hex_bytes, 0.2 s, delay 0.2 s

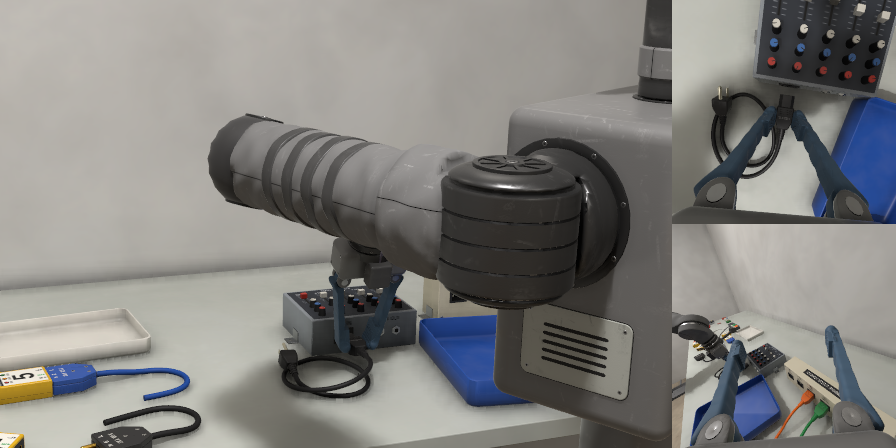R 373 308 1700, -96 7 28, 28 2 96, 124. L 43 563 1522, -10 96 27, 94 0 35, 24. Camera 1446, 1 25 97, 100 -2 0

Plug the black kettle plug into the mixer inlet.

80080080080080080000084780181B8187F9807FFF
